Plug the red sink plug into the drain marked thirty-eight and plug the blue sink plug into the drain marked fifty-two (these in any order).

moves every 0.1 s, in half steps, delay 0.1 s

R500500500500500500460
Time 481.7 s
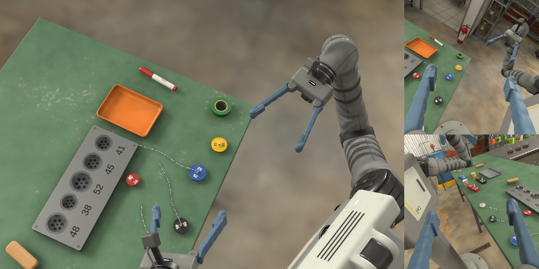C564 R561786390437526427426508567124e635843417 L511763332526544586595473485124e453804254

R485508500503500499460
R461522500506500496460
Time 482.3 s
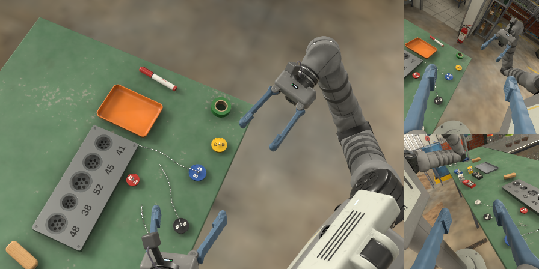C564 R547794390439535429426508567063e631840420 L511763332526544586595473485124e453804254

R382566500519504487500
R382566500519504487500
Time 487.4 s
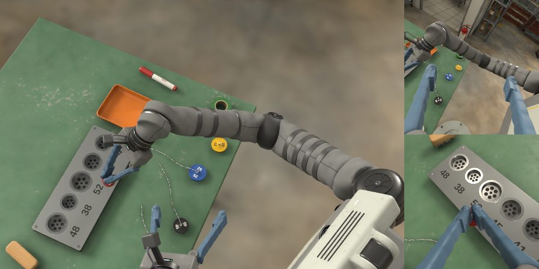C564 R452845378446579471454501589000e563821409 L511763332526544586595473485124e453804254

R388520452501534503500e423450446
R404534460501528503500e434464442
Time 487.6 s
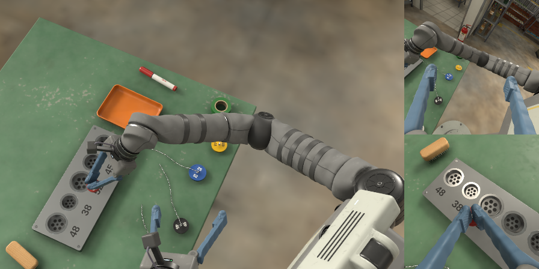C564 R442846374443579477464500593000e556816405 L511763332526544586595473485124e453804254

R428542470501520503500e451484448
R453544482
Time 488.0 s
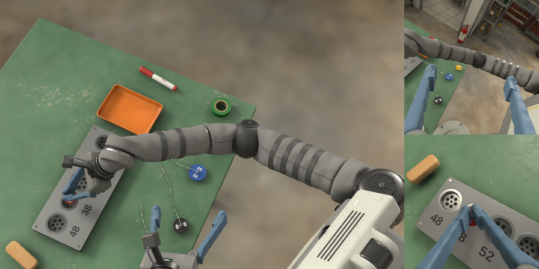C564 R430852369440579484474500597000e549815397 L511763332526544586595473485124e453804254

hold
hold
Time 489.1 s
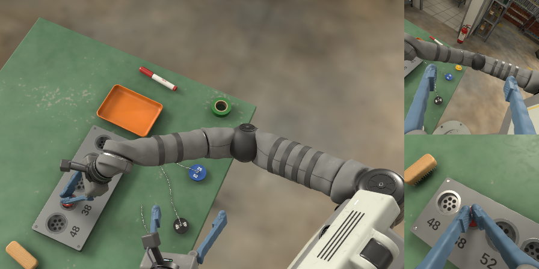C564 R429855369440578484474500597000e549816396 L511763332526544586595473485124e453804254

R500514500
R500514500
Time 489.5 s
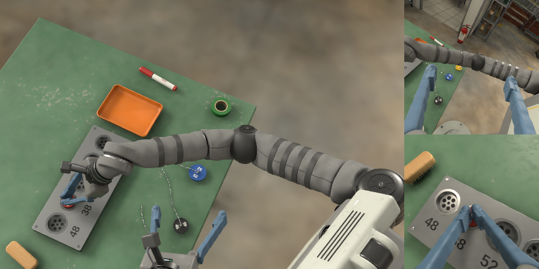C564 R429857369440578484474500597000e549817396 L511763332526544586595473485124e453804254

R500514500
R500516500
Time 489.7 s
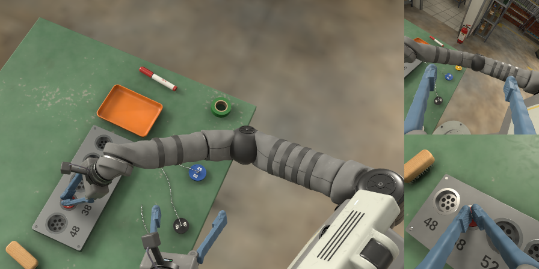C564 R429858369440578484474500597000e550817396 L511763332526544586595473485124e453804254

R500522500
R500526500
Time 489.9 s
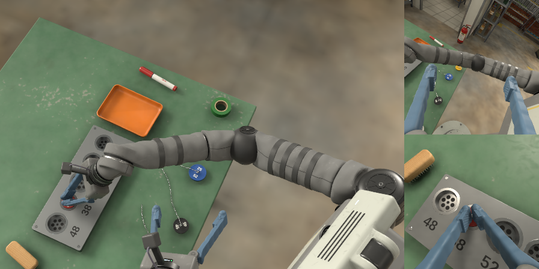C564 R429858369439578484474499597000e550817396 L511763332526544586595473485124e453804254

R499530502
R499534502499502497500
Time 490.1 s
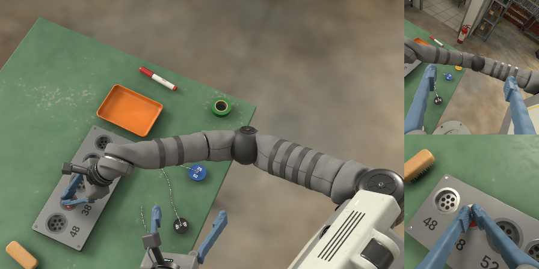C564 R429858369439578484474499597000e550818396 L511763332526544586595473485124e453804254

R500502500500500500500
R500500500499500497500
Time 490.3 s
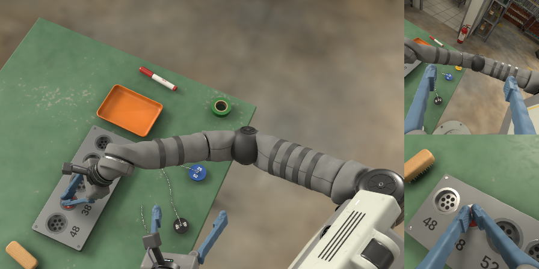C564 R429859369439578484474499597001e550818396 L511763332526544586595473485124e453804254

hold
hold
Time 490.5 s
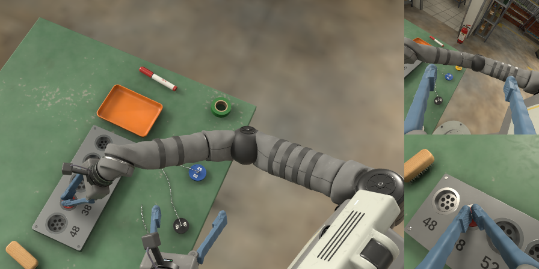C564 R429859369439578484474500596001e550817396 L511763332526544586595473485124e453804254

hold
hold
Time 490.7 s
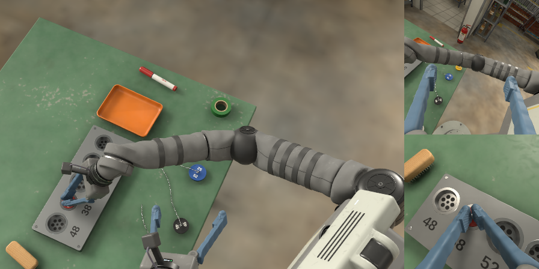C564 R429859368440578484474500597000e550817396 L511763332526544586595473485124e453804254

R500498500501502498540
R500498500501502498540
R500498500500502500540
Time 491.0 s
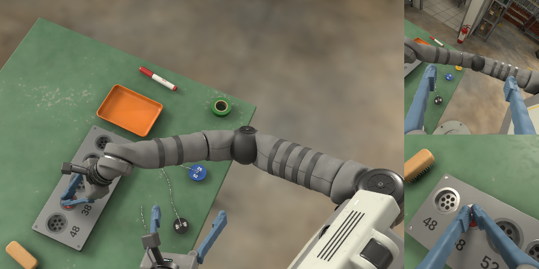C564 R429859369440578484474500597000e549817396 L511763332526544586595473485124e453804254

R500498500500500500540
R500498500500500500540
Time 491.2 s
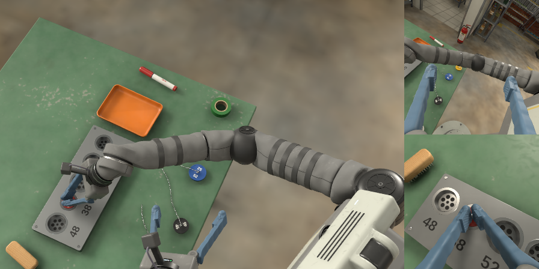C564 R429859369440578484475500597005e550817396 L511763332526544586595473485124e453804254

R500500500500500500540
R500502500
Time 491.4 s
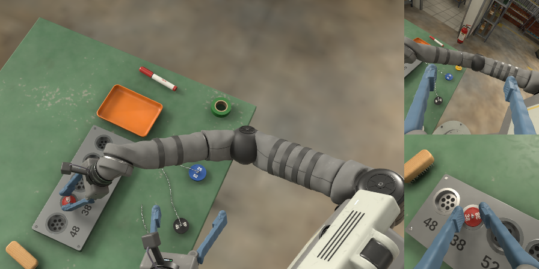C564 R429858369440578484475500597055e549817396 L511763332526544586595473485124e453804254

hold
R502494501
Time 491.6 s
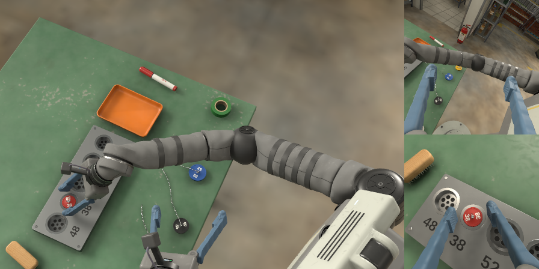C564 R429858369440578484475500597056e550817396 L511763332526544586595473485124e453804254

R504468502
R513440506500502500500
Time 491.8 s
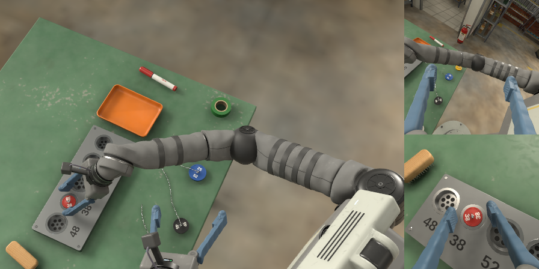C564 R429857368440578484475500597056e550817396 L511763332526544586595473485124e453804254

R542422514501512498500e521456555
R575426524499522497500e543456580
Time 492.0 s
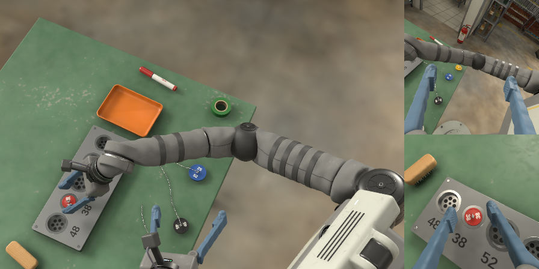C564 R431851369439578485476500597056e550814400 L511763332526544586595473485124e453804254

R604446533499530497500e566458597
R622470537499532497500e580468597
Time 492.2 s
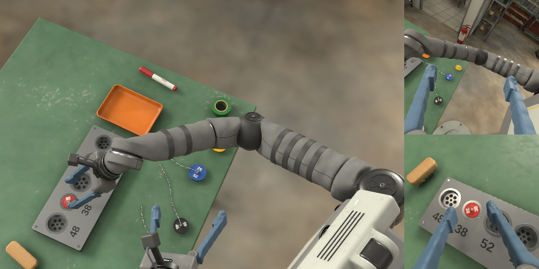C564 R439845372438578490485500599056e555810408 L511763332526543586595473485124e453804254

R632490539499532497500e586464593
R635498540500532496500e586470582
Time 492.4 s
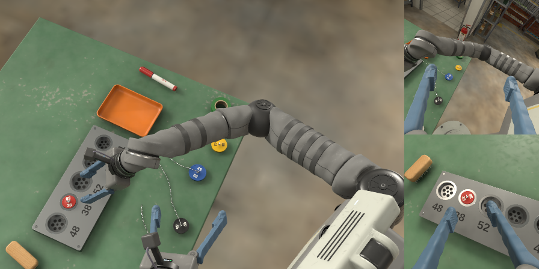C564 R450843375438578496494500600056e563808416 L511763332526543586595473485124e453804254

R635502540498532495500e585462575
R635502540498532495500e583462565
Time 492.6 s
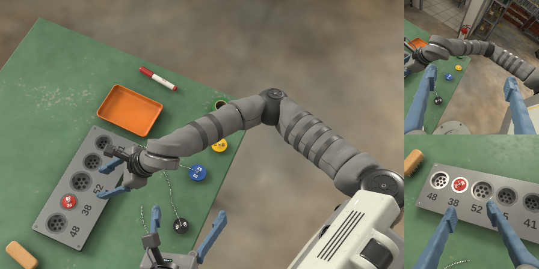C564 R464843379438579503506500600056e570805422 L511763332526543586595473485124e453804254

R635504540498534495500e583466559
R637504541500534496500e581458554
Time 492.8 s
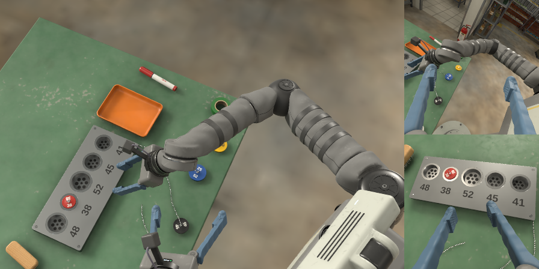C564 R472843381439579507513500599056e577802428 L511763332526543586595473485124e453804254

R637504541500534496500e582456547
R635502540500534496500e582458543
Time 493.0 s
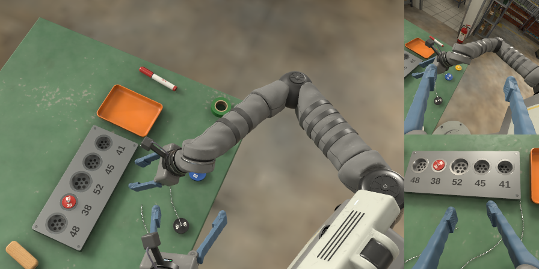C564 R483843385440579513522500598056e584799432 L511763332526543586595473485124e453804254

R635504540500534496500
R633508540500534496500e580468531
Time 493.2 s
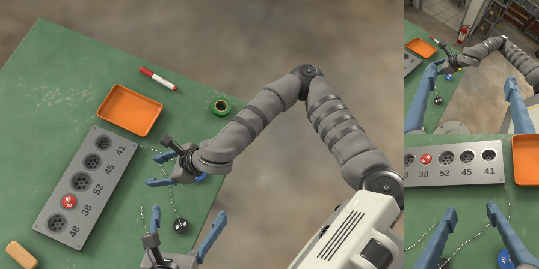C564 R495844388442580519531501595056e591796435 L511763332526543586595473485124e453804254

R627516539500532496500e576448527
R617524537500528496500e565424522
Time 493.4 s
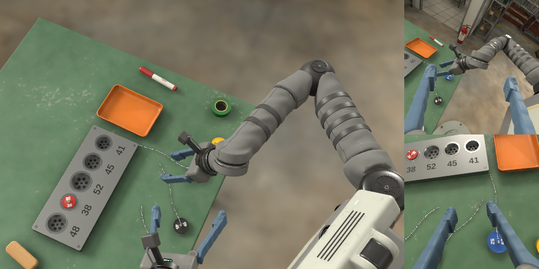C564 R506845391445580524540501592056e598793437 L511763332526543586595473485124e453804254

R593532528500522496500e547416517
R568534519499514497500e527420508
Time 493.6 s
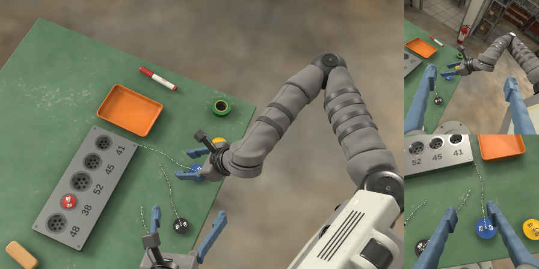C564 R514847394447580527546500589056e603786439 L511763332526544586595473485124e453804254

R539526511e512446503
hold
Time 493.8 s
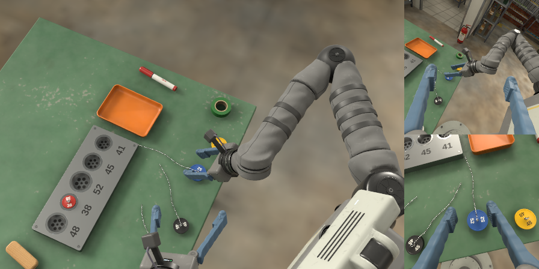C564 R519850395448580529549500587056e604781439 L511763332526544586595473485124e453804254

R505504502
hold
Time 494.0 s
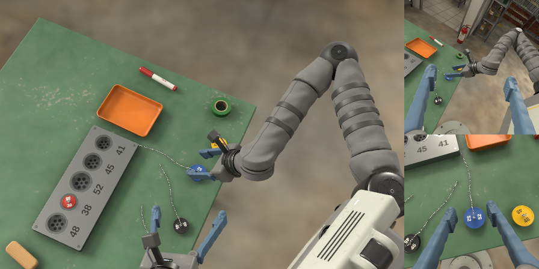C564 R519850395448581529549500587056e605780439 L511763332526544586595473485124e453804254

hold
hold
Re488468497
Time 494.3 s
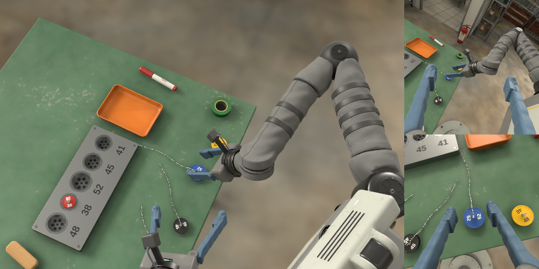C564 R519850395449581529549500587056e605779439 L511763332526544586595473485124e453804254

Re480438491
Re473414486
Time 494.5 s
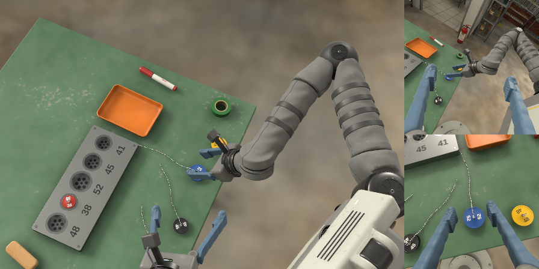C564 R519850395449581529549500587056e603775439 L511763332526544586595473485124e453804254

Re471410481
Re469408475
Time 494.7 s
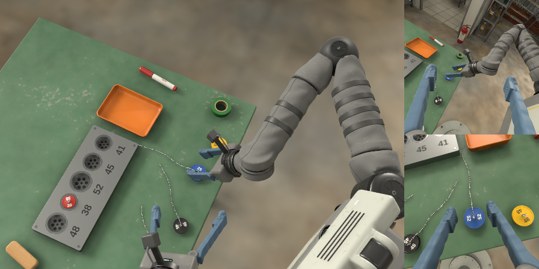C564 R519850395448581529549500587056e601768438 L511763332526544586595473485124e453804254

Re467408470
Re465408465
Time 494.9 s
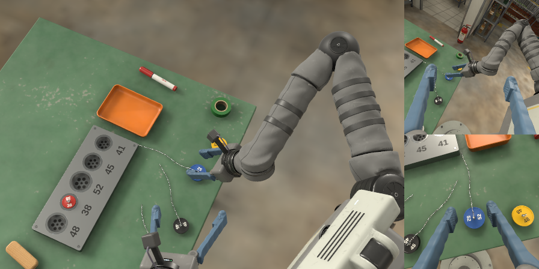C564 R519850395448581529549500587056e599760435 L511763332526544586595473485124e453804254

Re461408459
Re459410454
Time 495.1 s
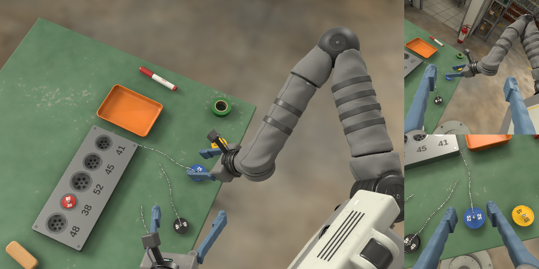C564 R519850395448581529549500587056e596754433 L511763332526544586595473485124e453804254

R500506500501500498469e459426455
R499524502
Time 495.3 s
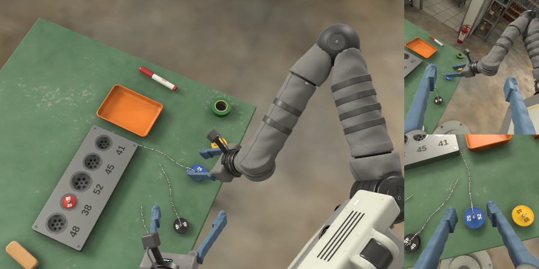C564 R519850395449581529549500587056e595751431 L511763332526544586595473485124e453804254

R499540502
R501552503
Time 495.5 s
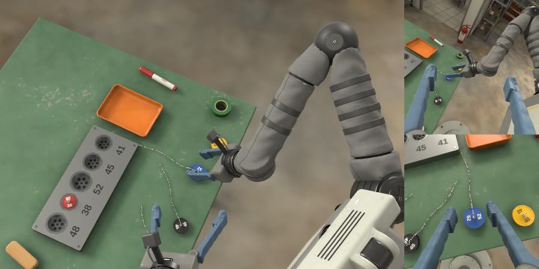C564 R519852395449581529549500587053e590746428 L511763332526544586595473485124e453804254

R500550500e464526497
R495540496e445482467
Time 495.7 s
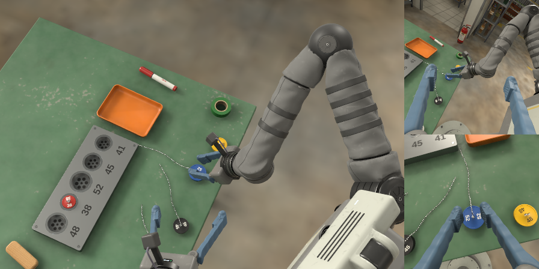C564 R519857396449581529549500587025e588750428 L511763332526544586595473485124e453804254

R498526499498500499500e436448443
Re452448450
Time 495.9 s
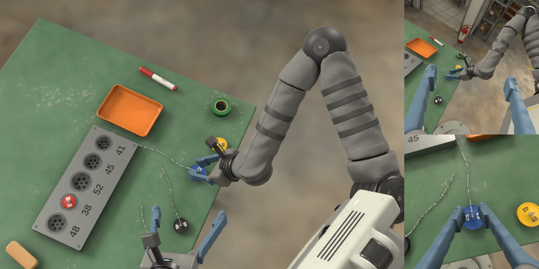C564 R519860395449581529549500587025e582746424 L511763332526544586595473485124e453804254

R501504503
hold
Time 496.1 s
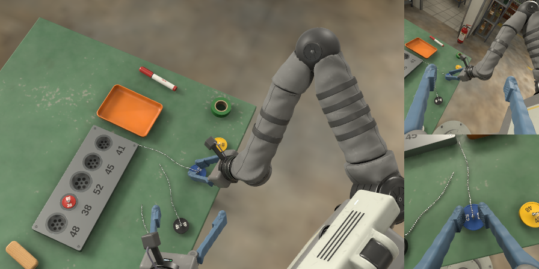C564 R519861395449581529549500587025e580743421 L511763332526544586595473485124e453804254

hold
R500500500
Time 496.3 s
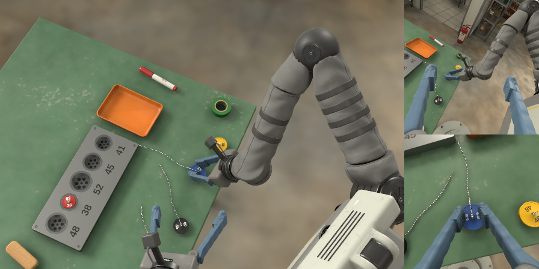C564 R519861395449581528549500587025e579743421 L511763332526544586595473485124e453804254

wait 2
R500500500500500500475
hold
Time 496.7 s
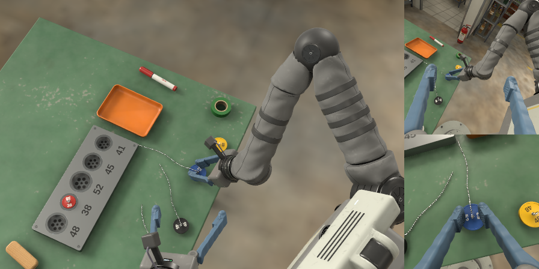C564 R519861395449581528549500587025e579743421 L511763332526544586595473485124e453804254

hold
hold
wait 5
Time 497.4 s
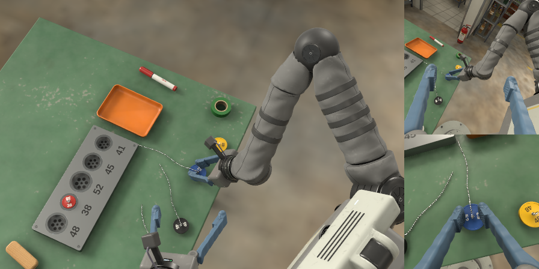C564 R519861395449581528549500587009e579743421 L511763332526544586595473485124e453804254

hold
hold
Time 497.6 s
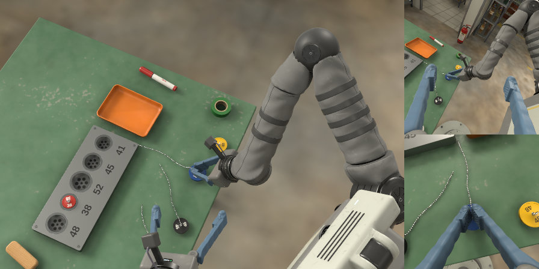C564 R519861395449581528549500587000e579743421 L511763332526544586595473485124e453804254

hold
R500492500502500501500e506500505
R500470500e530498516
R488444501e549496522
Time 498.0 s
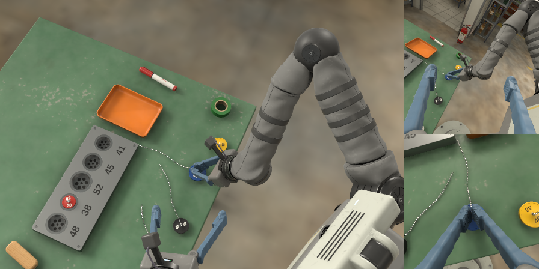C564 R519860395449581529549500587000e581743422 L511763332526544586595473485124e453804254

R463422505500504500500e555496524
R431420509500506500500e537508521
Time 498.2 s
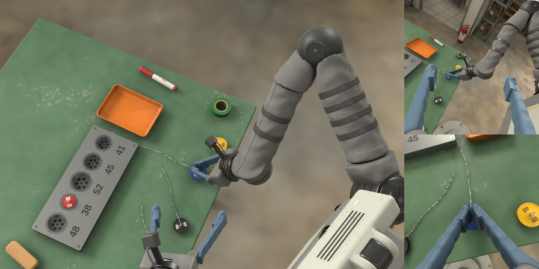C564 R518856395449581529549500587000e586742424 L511763332526544586595473485124e453804254

R398438512500506500500e495516506
R379464516500508500500e457518489
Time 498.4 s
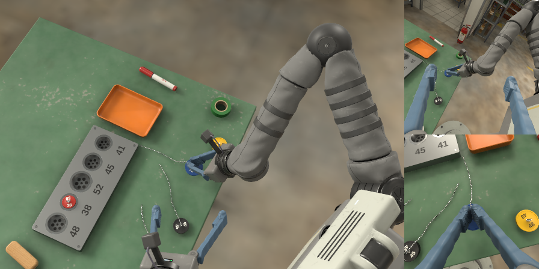C564 R512849396450581530551500586000e587743425 L511763332526544586595473485124e453804254

R365484519499508502500e431518474
R360494519499508502500e419520466
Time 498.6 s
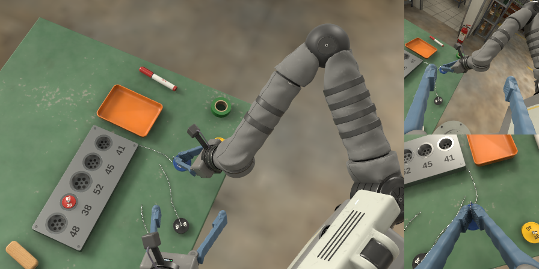C564 R502846398451581531553499585000e581744423 L511763332526544586595473485124e453804254

R358498518501506503500e417526461
R358500518501506503500e416532458
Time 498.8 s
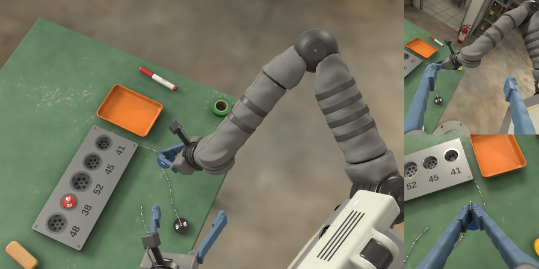C564 R490846399452582532555500583000e574746420 L511763332526544586595473485124e453804254

R358502518501508503500e416536454
R358502518501508503500
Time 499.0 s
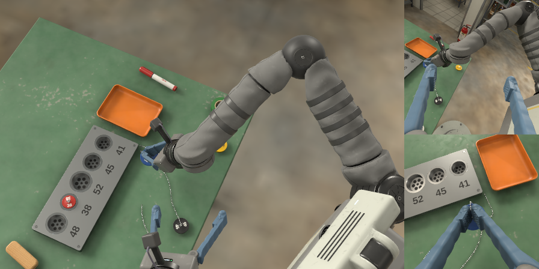C564 R478846401452581533557499582000e567749416 L511763332526544586595473485124e453804254

R360502519501508503500
R359504516501508503500
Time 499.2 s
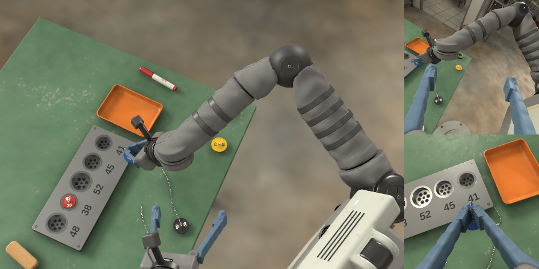C564 R466846403453581534559500581000e560753412 L511763332526544586595473485124e453804254

R359504512501508503500
R366506495501506503500
